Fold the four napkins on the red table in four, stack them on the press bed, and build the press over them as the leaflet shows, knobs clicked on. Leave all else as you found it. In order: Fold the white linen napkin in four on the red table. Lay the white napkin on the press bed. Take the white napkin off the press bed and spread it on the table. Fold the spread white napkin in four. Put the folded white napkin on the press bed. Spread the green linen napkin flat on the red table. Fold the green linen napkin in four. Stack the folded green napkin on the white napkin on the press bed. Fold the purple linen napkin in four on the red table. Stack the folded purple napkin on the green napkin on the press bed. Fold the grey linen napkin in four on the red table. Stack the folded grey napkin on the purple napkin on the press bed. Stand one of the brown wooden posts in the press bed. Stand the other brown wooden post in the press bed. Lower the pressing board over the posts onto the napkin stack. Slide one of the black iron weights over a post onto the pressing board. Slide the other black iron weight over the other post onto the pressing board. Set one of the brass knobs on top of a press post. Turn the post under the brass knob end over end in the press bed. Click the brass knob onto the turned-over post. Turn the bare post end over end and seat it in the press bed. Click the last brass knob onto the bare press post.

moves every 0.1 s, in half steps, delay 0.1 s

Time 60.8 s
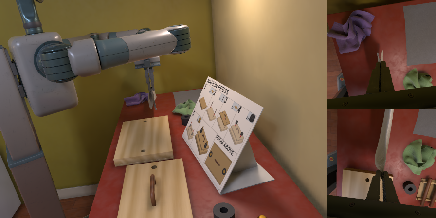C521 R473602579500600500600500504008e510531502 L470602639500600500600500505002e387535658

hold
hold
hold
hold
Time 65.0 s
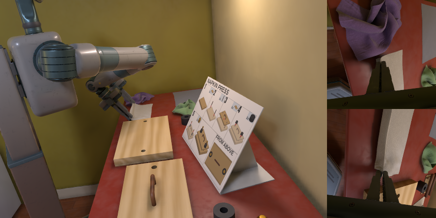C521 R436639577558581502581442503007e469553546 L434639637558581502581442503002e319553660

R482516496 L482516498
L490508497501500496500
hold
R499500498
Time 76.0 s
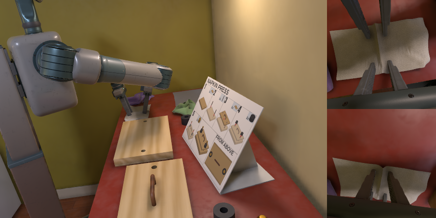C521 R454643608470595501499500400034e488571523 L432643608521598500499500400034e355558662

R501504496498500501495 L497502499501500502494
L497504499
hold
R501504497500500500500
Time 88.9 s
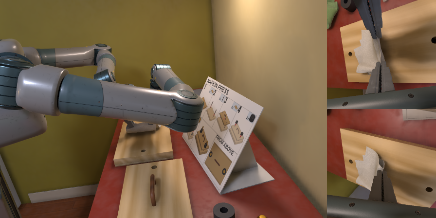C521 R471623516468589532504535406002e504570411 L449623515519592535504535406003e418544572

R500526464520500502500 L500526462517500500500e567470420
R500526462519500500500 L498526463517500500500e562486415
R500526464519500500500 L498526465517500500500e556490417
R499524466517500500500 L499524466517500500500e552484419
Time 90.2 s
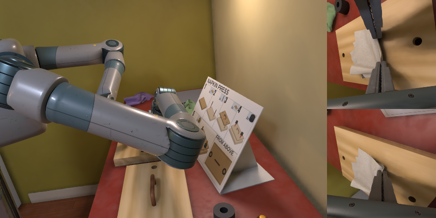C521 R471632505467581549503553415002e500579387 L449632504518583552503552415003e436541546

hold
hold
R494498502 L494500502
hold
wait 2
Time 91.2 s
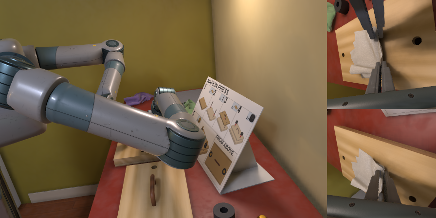C521 R471632505467581549503553415011e500579387 L449632504519583553503553415009e436541545

R499492490499500498504 L499492492500500500506
R499492490 L499490490
R499492490500500500503 L499490490
R499492492500500500500 L499492492
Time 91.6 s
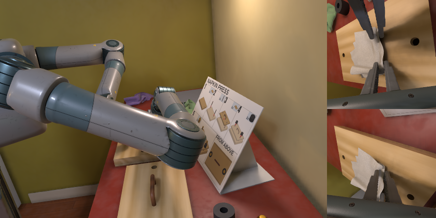C521 R471631503467581549503553415018e501578386 L449631502518583553503553415015e437541544

R498494494 L498494494502500499500
hold
L497498499502500499503
hold
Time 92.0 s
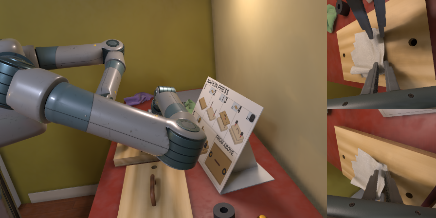C521 R471630502467581549503553415018e501578385 L450630501519583553503554416018e437541543

hold
hold
hold
R496484495496500499505 L498484494493500498504
R497470491489500499513 L498468488487500498512e495460516
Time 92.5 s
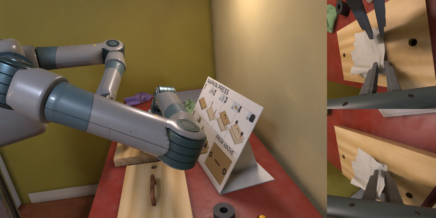C521 R471630502467581549503552415023e501577385 L450630501519583553503553415022e437541543

R498450482482498498500e512484515 L499450484478498499500e488444532
R499438477476498498505e526450531 L499440484475496500500
R503430472477496493500 L496438495472490503500
R512428468480494490506 L498440511472486505500
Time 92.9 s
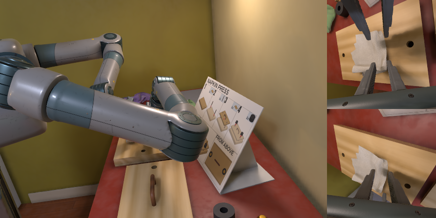C521 R471621499468586539505543410036e504571389 L450622498518589542505542409030e435532549

R519430464481492488500 L498444530472480505500
R527432461483492487506 L500448542473478507504
R529432460483492487500 L503456552473478507500
R530434458483492487503 L504464556473478507500
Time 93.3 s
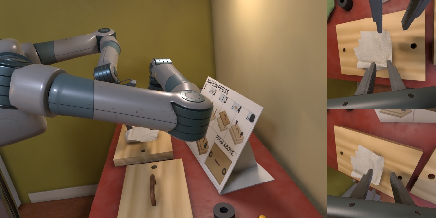C521 R476610492473592529511533406048e508560390 L450613504510595529515527405034e425527565

R530436458484488484500 L506476553477478506500
R527438457486482484500 L508486548478476503500
R525440457488476483500 L511494543482476502500
R525440457490470482503 L514498540485476501500
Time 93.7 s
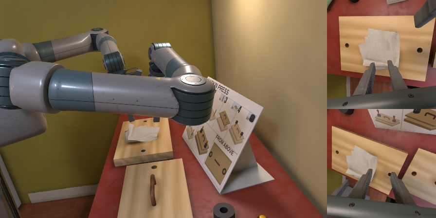C521 R481600485480596520522524406051e510551391 L452610513504598517527515405034e414528577

R524442458490468484500 L517500538487474500500
R525444455490468484500 L521502537489474499500
R525446455490468484500 L523504536489474499500
R525446455490468482504 L527508535489474499500
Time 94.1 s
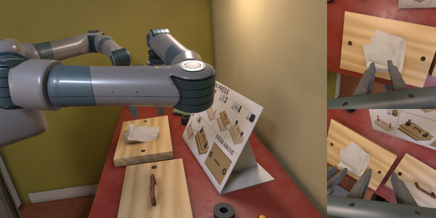C521 R485591478486598511541516410054e511543390 L455610519502599510540509409034e409530582

R523446456490468482500 L529510534489474499500
R522448454490468482500e502450493 L533512533489474499500
R521452457490468484500e502444487 L531514529489476499500
R520458459491472486500e499440485 L530516526489478499500e490516508
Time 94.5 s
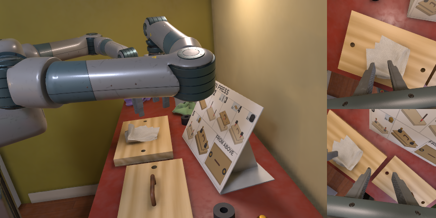C521 R490582471494600504558507419058e511535388 L461613525500600504554503416034e405533585

R516468467492478488500e499452490 L524516519492484501500
R512474475495484491503 L520510514494488500500
R506484485496490495500 L511506509497492499500
hold
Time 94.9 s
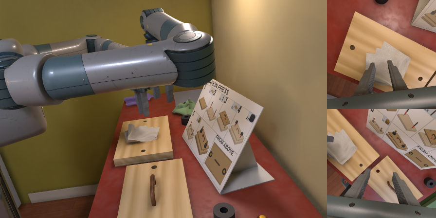C521 R492578466499600500567501426061e511529386 L464615527500600500560500420034e404534586

L501500502
R497498499
hold
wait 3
L500498500500506500500
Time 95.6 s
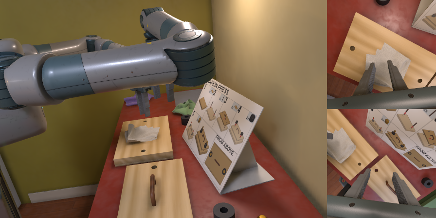C521 R492578466500600500567500426061e511528386 L465615528500600500561500421034e404534586

L504500499500512500500
L508504497500522500500
L509508497500528500500
L511514496500534500500
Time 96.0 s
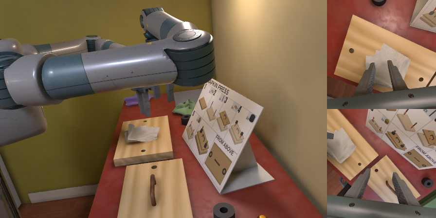C521 R492578466500600500567500426061e511528386 L466616527500600500553500415034e405535585

L514520497500534500500
L516524497500534500500
L516528497500534500497
L516530499500534500500
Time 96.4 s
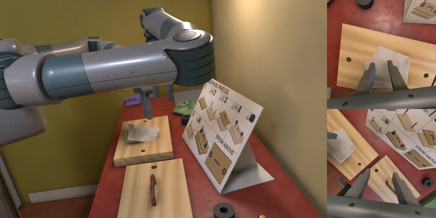C521 R492578466500600500567500426061e511528386 L469620527500600500535500406031e407537583

L516532497500534500500
L516534497500534500500
L516536497500534500500
L516540499499532498500
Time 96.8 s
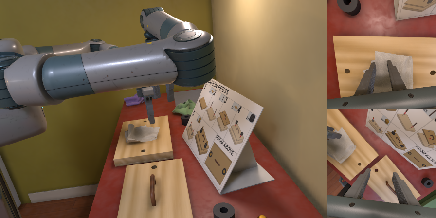C521 R492578466500600500567500426061e511528386 L472626526499600500516500401031e410541581

L514540497499530498500
L512538498499524498500
L508530497500518500500
L504518499
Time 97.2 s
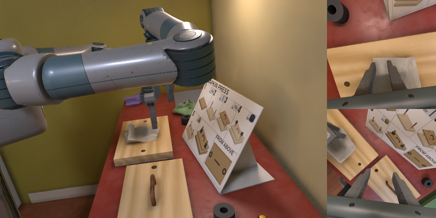C521 R492578466500600500567500426061e511528386 L474632526499600500501500400031e411545579

hold
L498502501
hold
hold
L498500501
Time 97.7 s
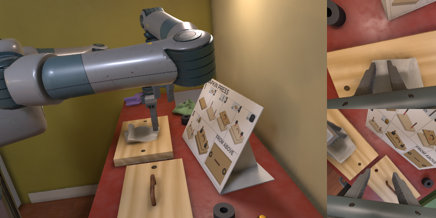C521 R492578466500600500567500426061e511528386 L475634526499600500499500400031e411546579

L497502499
L497504499
L497504499
L498504501
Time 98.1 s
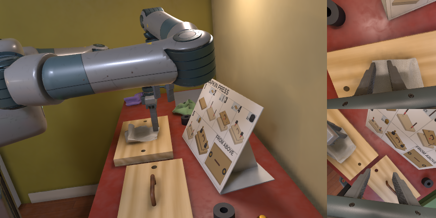C521 R492578466500600500567500426061e511528386 L475634526499600500499500400031e411546579

L498504501
L498504501
L498506501
L497506499500500500494
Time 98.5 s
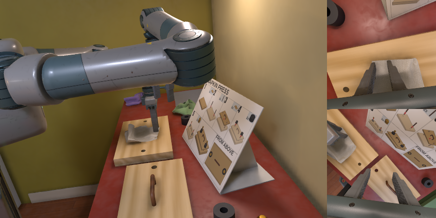C521 R492578466500600500567500426061e511528386 L475635526499600500499500400031e411547578

L497504497
L498504494500500500490
L497504492
L497502491500500500490
L497502492502500499494
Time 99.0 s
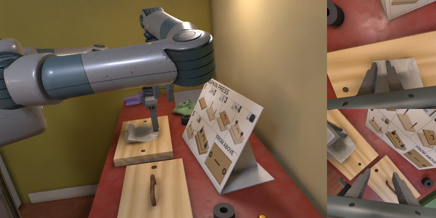C521 R492578466500600500567500426061e511528386 L475635525499600500499500400021e412547578

L497504492499500498490
L497504492
L497504491500500500494
L496502489500500500494
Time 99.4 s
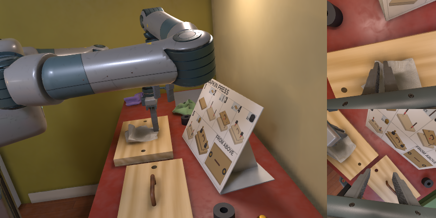C521 R492578466500600500567500426061e511528386 L475635524500600500499500400002e412547578

L497502491500500500495
hold
L497504497
hold
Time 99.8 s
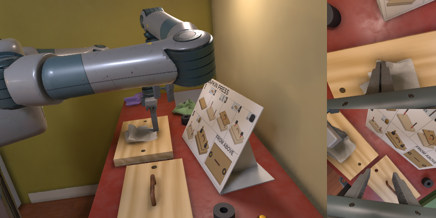C521 R492578466500600500567500426061e511528386 L475635523500600500499500400001e413547577

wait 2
R497498503503496497503 L495484498
R496498508506494494509 L493464498500498500500
R494498513509490490500 L492434501500496500500
R491498518511488488506 L489414504500494500500
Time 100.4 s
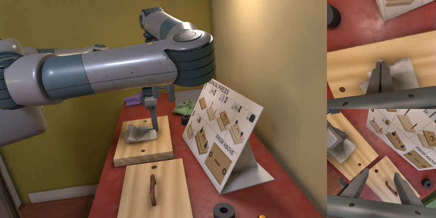C521 R492578466502600502569500427070e511529385 L475632522500600500499500400001e413545578

R491498522513486487500 L487402505500494500500
R490498525514484487506 L487398505500494500500
R490498527514484487500 L487396506500494500500e490436514
R488498527516484486506 L487396506500492500500
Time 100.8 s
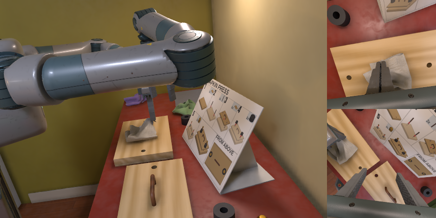C521 R491578470508599509575500433082e511529385 L473616523500600500503500400001e411535580

R487498530517486488500 L486394509500488500500
R485500531519486487506 L484394510500484500500
R482502534519486487500 L483392512500484500500
R481506536521486487505 L484392514500482500500
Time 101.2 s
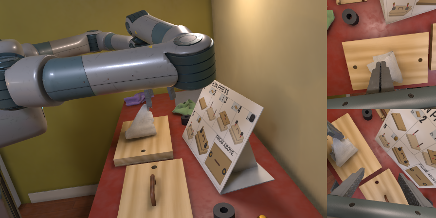C521 R490578475514597520580500440094e511531385 L471599525501600500510500400001e408525582

R480506539521486487500 L485392518500482500500
R478508541521486487506 L484394520501482502500e479438507
R479510543519486487500 L484398522501482502500e479438505
R478512546519486487506 L485402524498482501500e477442506
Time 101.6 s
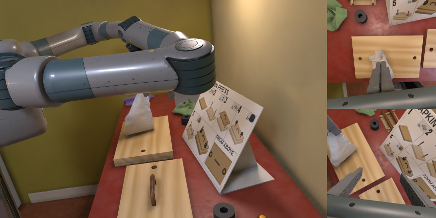C521 R487579481520593532585500447105e511534387 L469582527500600500520500402001e404514584

R478512546519486487500 L484408529500482500500
R478512548521484488503 L485414531500480500500
R478512552524482490500 L487420536500478500500
R477514557525480492503 L487424543500476500500
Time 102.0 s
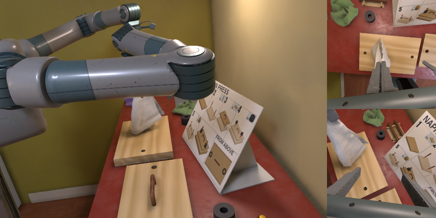C521 R484582489523587544589500454114e511539389 L467567532500600500530500405001e400506585

R477514561525478492500 L489428553500474500500
R475516564525478492504 L488430563500472500500
R477518567525478492500e494548508 L487434574500470500500
R476520572525478492503e494548513 L488436582500472500500
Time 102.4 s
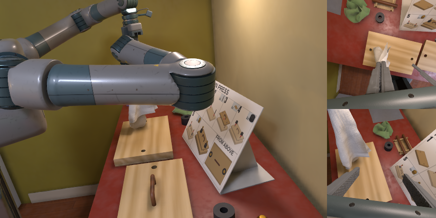C521 R480584499521579558594501465121e511547391 L466555541500600499544499410001e394501587

R475522574525478492500 L489440591500472500500
R475524576523478494503 L488444595500472500500
R477524574523480494500 L488450595503474501500e467478509
R479522569521482495500 L489458591503476501500e470474506
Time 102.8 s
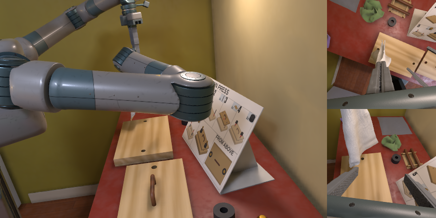C521 R477588512516570570597501477127e509555394 L464545556501600499558499419001e387498590

R481518555517484494500 L492466575502480499500e475474502
R485512543513488495500 L494474557502484499500
R490508527 L495484535
R494504513506496498500
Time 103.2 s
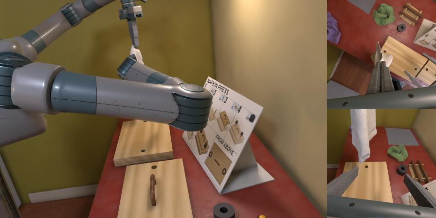C521 R474592521511563577599500486127e508561397 L463540568500600500567500425001e383494591

hold
hold
hold
hold
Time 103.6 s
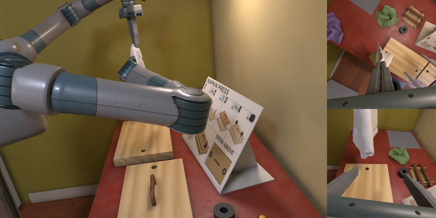C521 R474592522511561578599499487127e508562396 L463540570500600500567500426001e383494591

hold
L499498496
hold
hold
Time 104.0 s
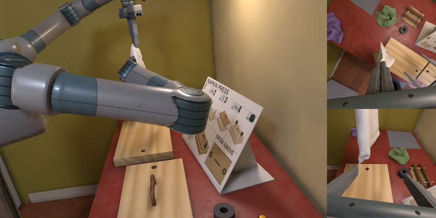C521 R473592522510561578599499487127e508562396 L463540570500600500567500426001e383494591

hold
hold
B501502500
B506509500
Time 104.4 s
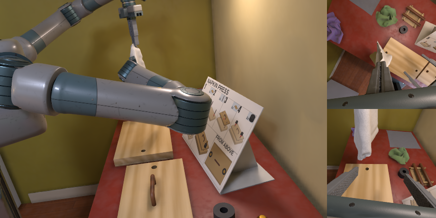C521 R474592522510561578599500487127e508562397 L463540570500600500567500426001e383494591

B514520500
B522532500
B528542500
R497500510 B532549501
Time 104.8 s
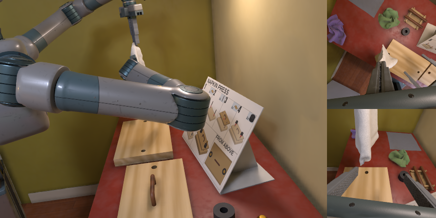C521 R474592533510561579599500487127e508562412 L463539580500600501567501426001e383494606

L495498504497498499500 B534552501
B535552500
B533549500
B529544500
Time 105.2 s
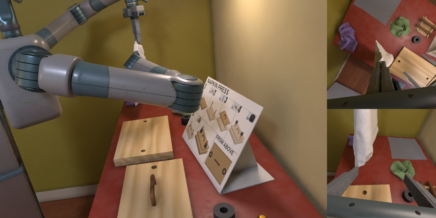C521 R474592561510561578599499487127e508562438 L463540609501600499568499426001e383494632

B524537500
L497496492 B519527500
B511516501
L501496489503500501500
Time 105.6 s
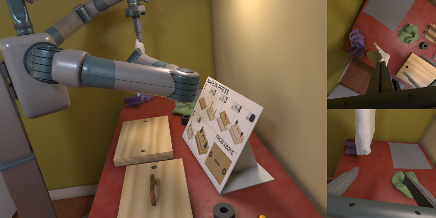C521 R474592579510561578599499487127e508562453 L463540627501600499568499426001e383494647

hold
hold
hold
hold
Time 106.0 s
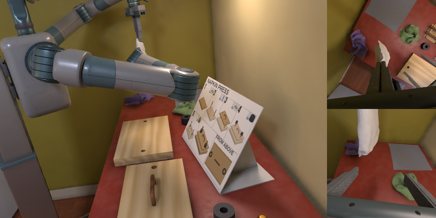C521 R474592577510561579599499487127e508562453 L463539625500600501568500426001e383494647

hold
hold
L496496495
hold
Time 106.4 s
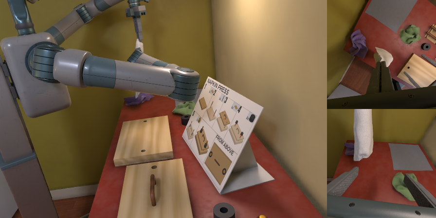C521 R474592579510561578599500487127e508562453 L463540626500600500568500427001e383494647

hold
hold
hold
hold
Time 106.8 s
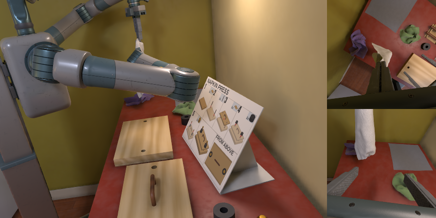C521 R474592578510561578599499487127e508562453 L463539626500600500568500426001e383494647

hold
hold
hold
hold
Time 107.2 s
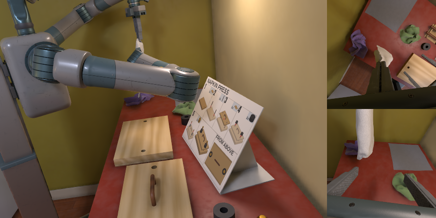C521 R474592578510561578599499487127e508562453 L463540626500600500568500426001e383494647

hold
hold
hold
hold
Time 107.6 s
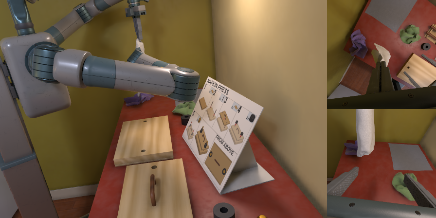C521 R474592578510561578599499487127e508562453 L463540626500600500568500426001e383494647

hold
hold
hold
hold
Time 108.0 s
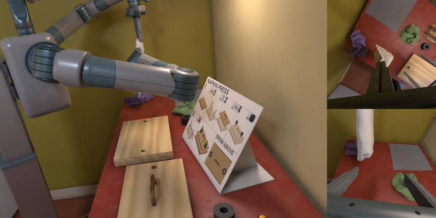C521 R474592578510561578599499487127e508562453 L463540626500600500568500426001e383494647

hold
hold
hold
hold
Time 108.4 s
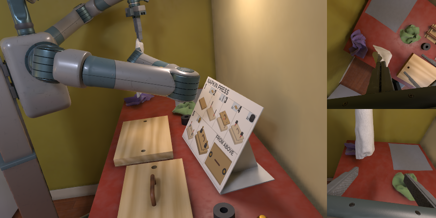C521 R474592578510561578599499487127e508562453 L463540626500600500568500426001e383494647

hold
hold
hold
hold
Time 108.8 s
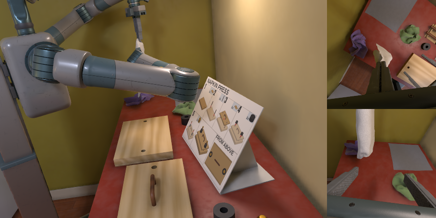C521 R474592578510561578599499487127e508562453 L463540626500600500568500426001e383494647

hold
hold
hold
hold
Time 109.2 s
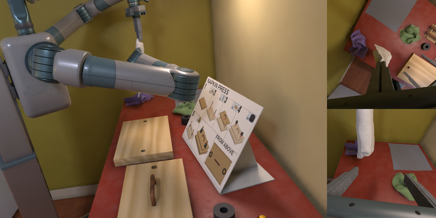C521 R474592578510561578599499487127e508562453 L463540626500600500568500426001e383494647

hold
hold
hold
hold
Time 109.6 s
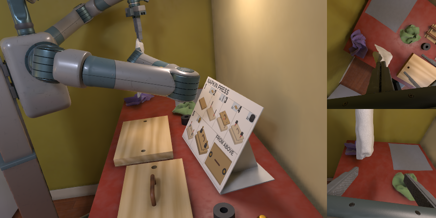C521 R474592578510561578599499487127e508562453 L463540626500600500568500426001e383494647

hold
hold
hold
hold
